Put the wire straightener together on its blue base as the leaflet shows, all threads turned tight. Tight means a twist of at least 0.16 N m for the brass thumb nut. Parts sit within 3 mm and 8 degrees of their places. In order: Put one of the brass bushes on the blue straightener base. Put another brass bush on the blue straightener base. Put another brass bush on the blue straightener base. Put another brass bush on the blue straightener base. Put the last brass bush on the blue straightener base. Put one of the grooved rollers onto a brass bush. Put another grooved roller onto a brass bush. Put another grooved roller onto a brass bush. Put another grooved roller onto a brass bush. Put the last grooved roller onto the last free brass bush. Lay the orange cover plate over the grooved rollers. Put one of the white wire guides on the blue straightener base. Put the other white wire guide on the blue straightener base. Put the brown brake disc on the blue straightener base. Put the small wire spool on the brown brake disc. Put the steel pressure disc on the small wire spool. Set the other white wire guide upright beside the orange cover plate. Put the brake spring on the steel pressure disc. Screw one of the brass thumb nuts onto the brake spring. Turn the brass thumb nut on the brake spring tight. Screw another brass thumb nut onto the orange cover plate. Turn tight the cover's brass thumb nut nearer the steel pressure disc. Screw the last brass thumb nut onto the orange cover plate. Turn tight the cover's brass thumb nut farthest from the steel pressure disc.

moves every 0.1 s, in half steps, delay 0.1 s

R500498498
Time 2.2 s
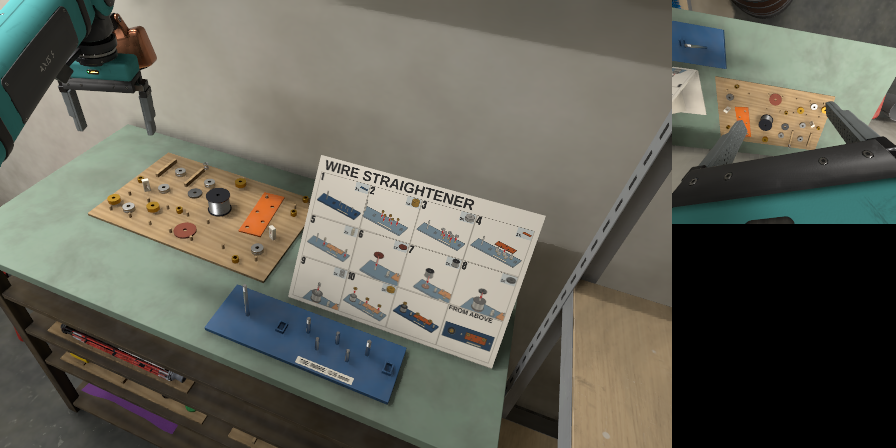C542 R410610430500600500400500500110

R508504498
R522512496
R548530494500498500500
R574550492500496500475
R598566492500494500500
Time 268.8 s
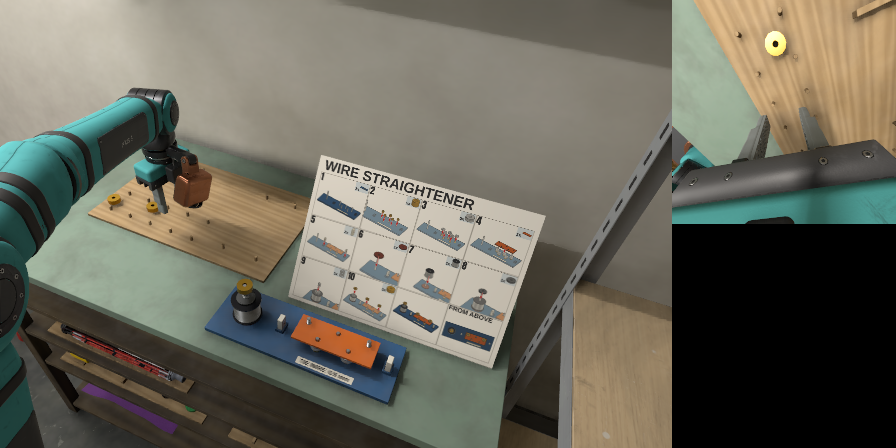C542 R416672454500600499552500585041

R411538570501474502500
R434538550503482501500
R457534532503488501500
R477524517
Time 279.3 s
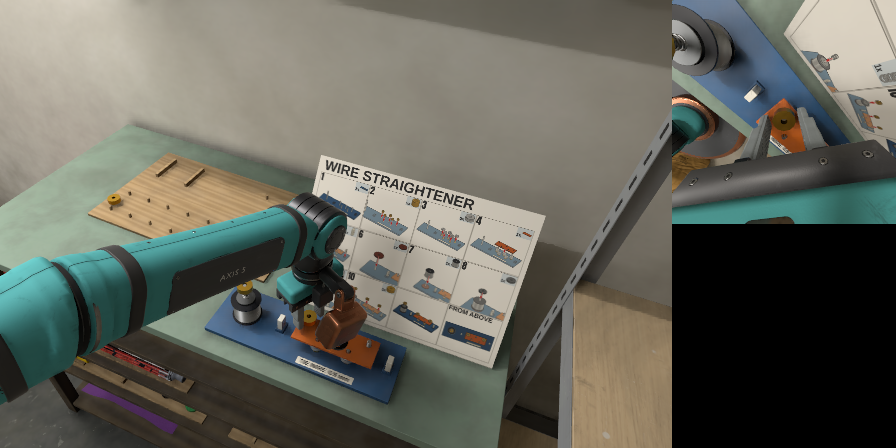C542 R499676382500600500570501571037

R499496498502348499500
R498496496502348499500
R497496497500348500500
R498498498500348500500
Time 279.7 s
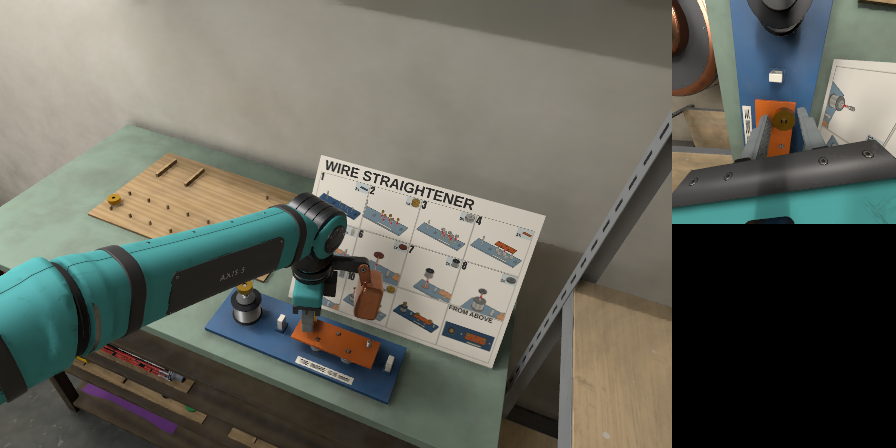C542 R499676382500600500497500600037

R498498498500348500500
R499498497502348501500
R499498497502356501500
R499496499501394501500
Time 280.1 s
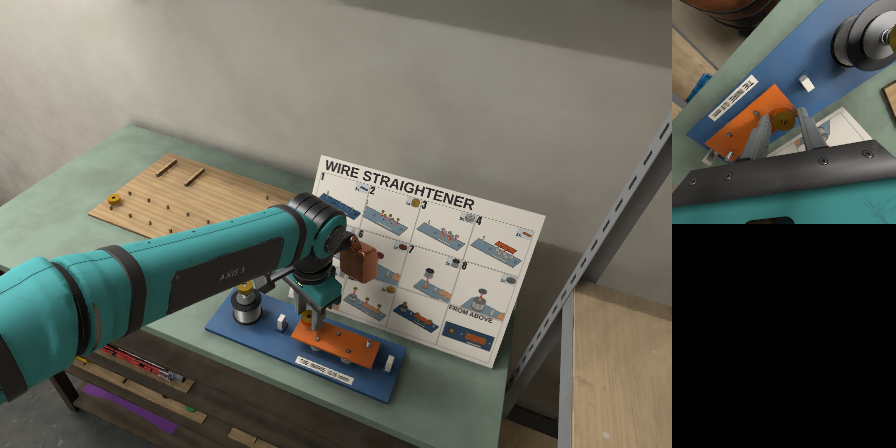C542 R499676382500600500426500567037

R499496498500438500483
hold
hold
hold
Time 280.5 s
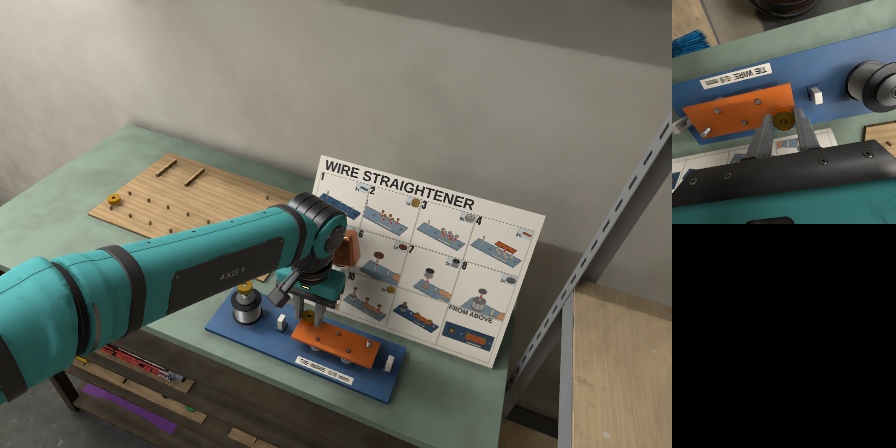C542 R499676382500600500407500537029

hold
hold
R499498498500544500500
R499498498500588500500
R499498498500626500500
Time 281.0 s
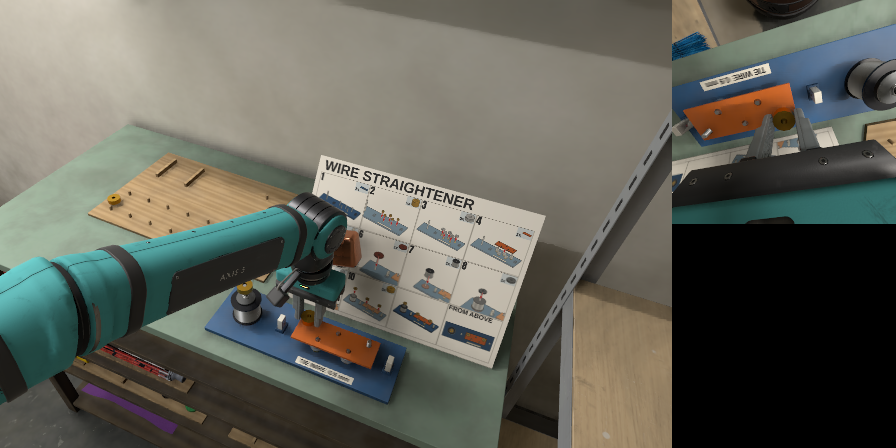C542 R499676382500600500411500545028

R499498498500642500500
R499498498500648500500
R498498499500652500500
R499498497500652500500
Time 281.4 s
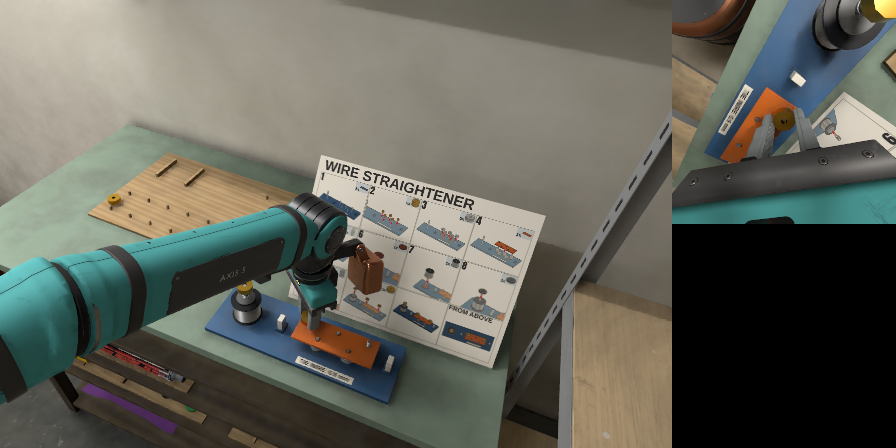C542 R499676382499600500464500593028

R499498498500652500500
R498498498500652500500
R498498498500652500500
R499498496500652500500
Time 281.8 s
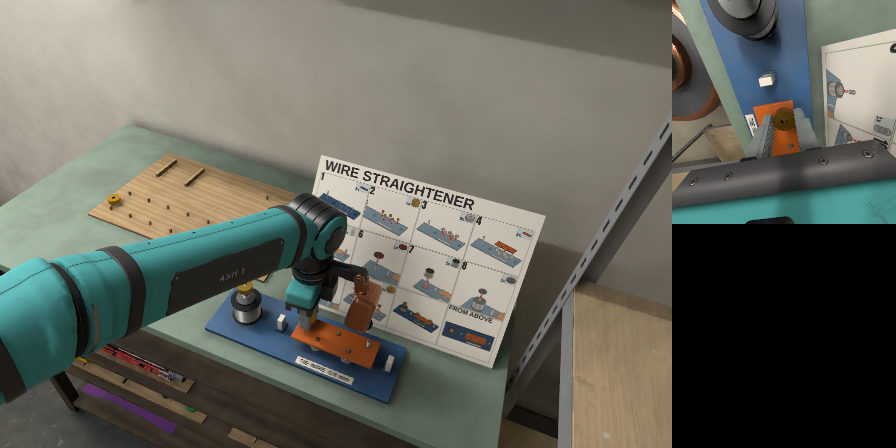C542 R499676382500600500542500591028

R498498497500652500500
R497498497499652501500
R498498496497652500500
R499498497497652501500
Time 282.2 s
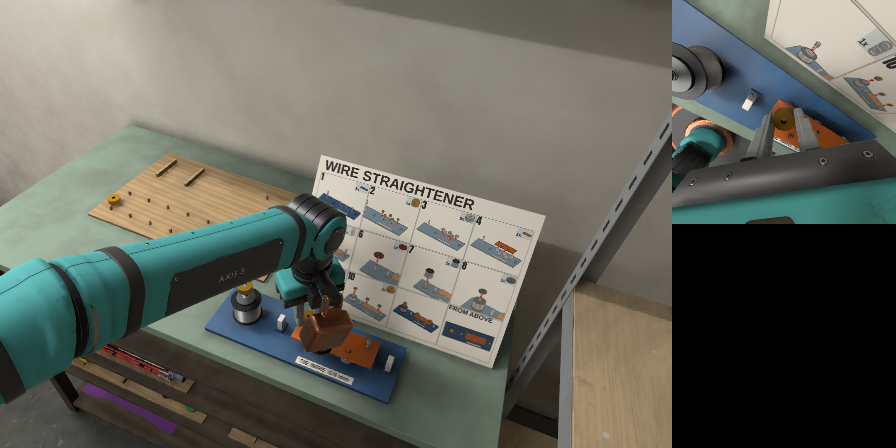C542 R499676382500600501594500533028

R499498498500644500500
R498498498500606500500
R497498496500564500510
R497498497500528500509
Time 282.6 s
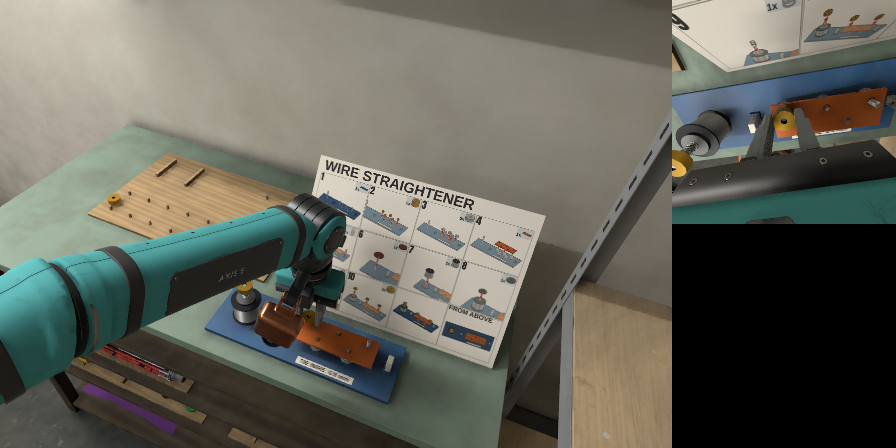C542 R499676382500600500593500464029

hold
hold
hold
hold
R499498498500454500500
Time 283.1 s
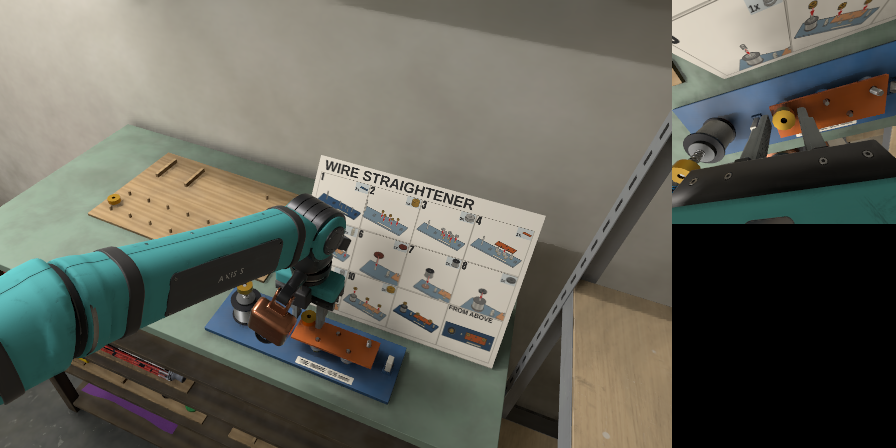C542 R499677382500600500590500457037

R499498498500410500500
R499498498500372500500
R499496498500356500500
R498496498500352500500
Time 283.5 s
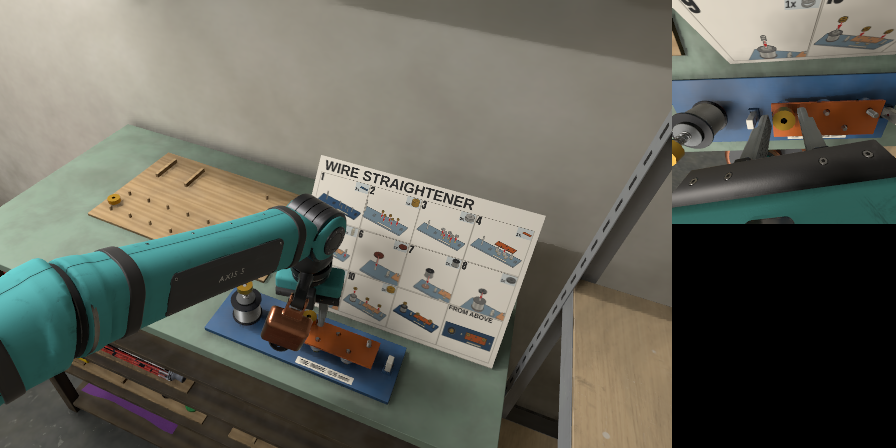C542 R499677382500600500600500490037

R498496498500350500500
R498498499500350500500
R498498499501348498500
R498498499501348498500
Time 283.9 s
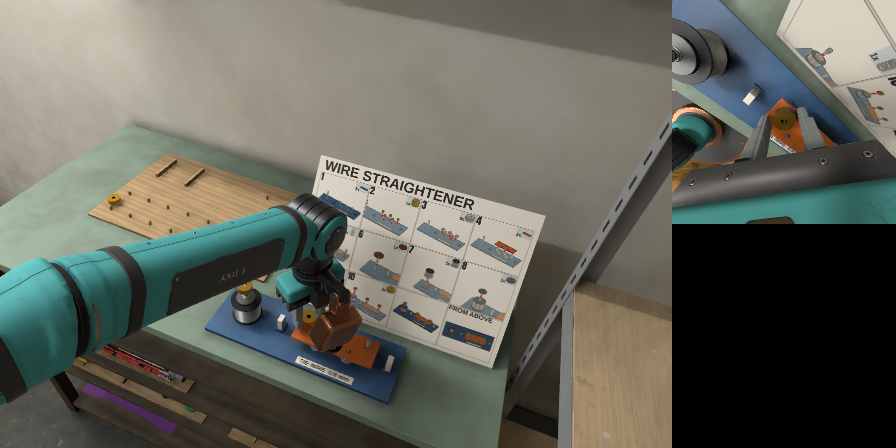C542 R499676382499600500577500564037

R497498497502348499500
R498498496500348500500
R498498499500348500500
R498496498500348500500
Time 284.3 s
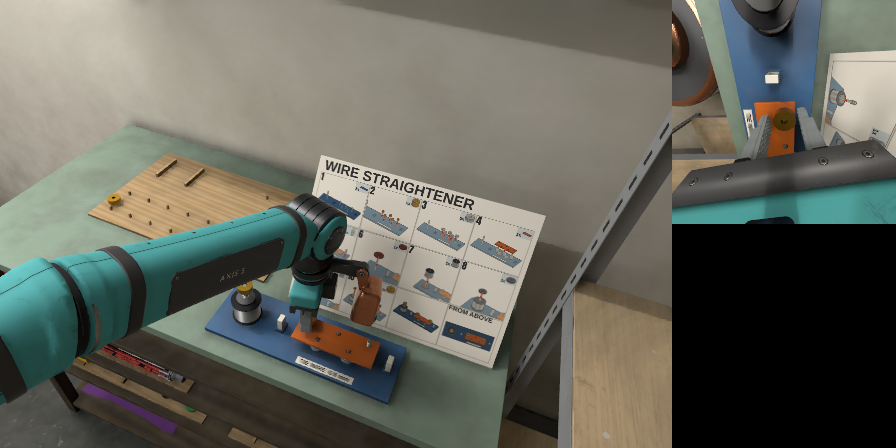C542 R499677382500600500508500600037

R498496498502348500500
R499496497502348501500
R498498499502356501500
R499498499501394499500
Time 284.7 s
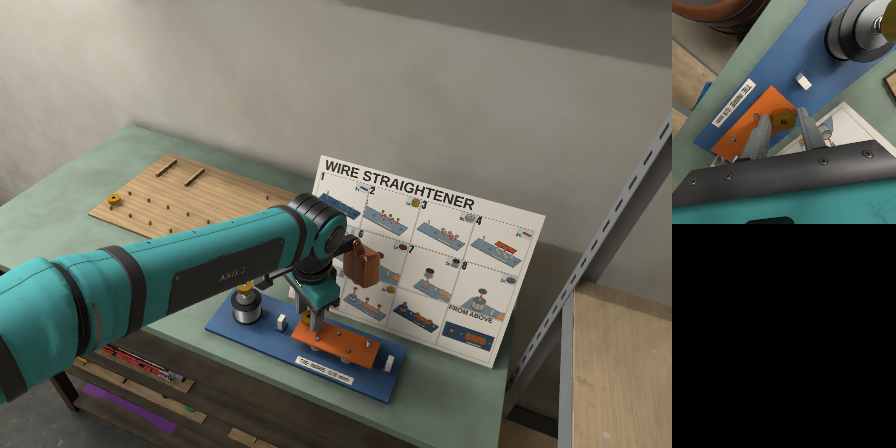C542 R499676382500600500433500574037

R499498498502438499483
hold
R499498498500490500500
hold
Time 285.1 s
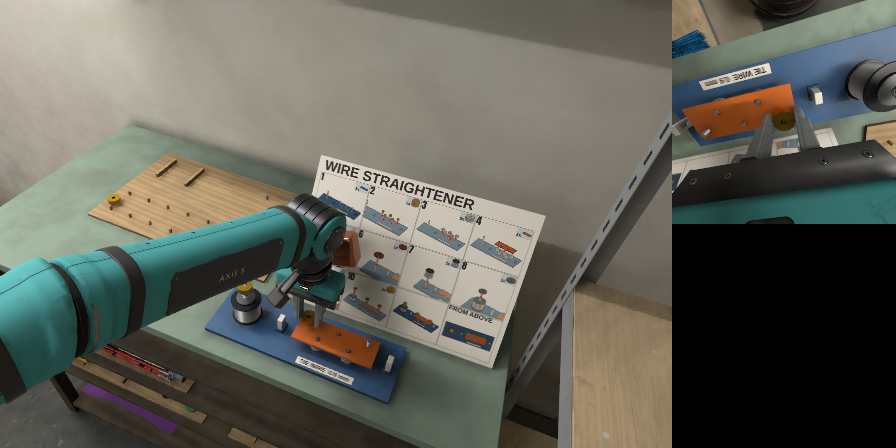C542 R499677382500600500407500537029

hold
hold
hold
R497498499500546500500
R497498499500590500500
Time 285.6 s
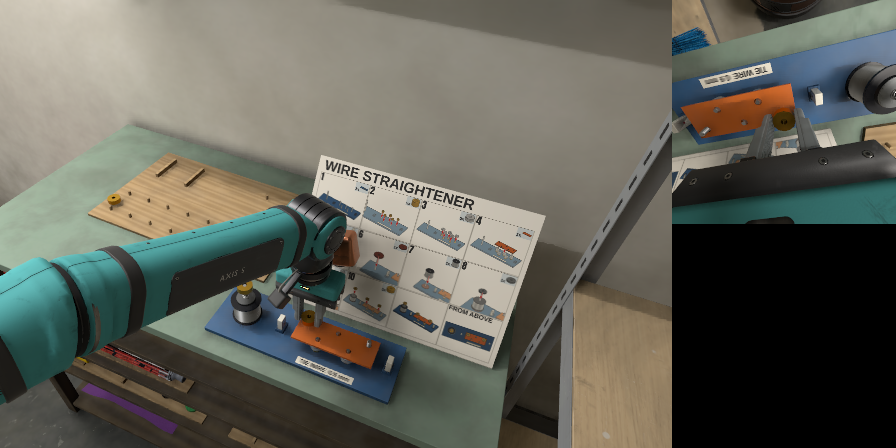C542 R499677382500600500407500536029

R499498498500628500500
R499498498500642500500
R499498498500648500500
R498498499500650500500
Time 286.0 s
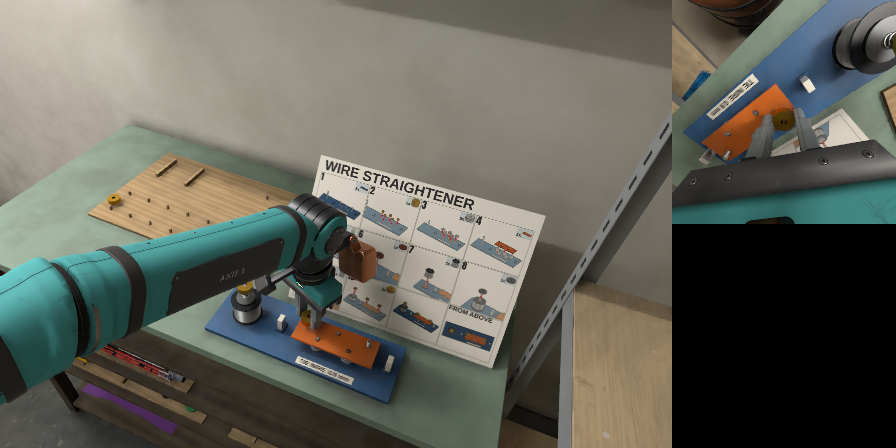C542 R499677382500600500438500579029

R499498497500652500500
R499498498500652500500
R498498498500652500500
R498498498500652500500
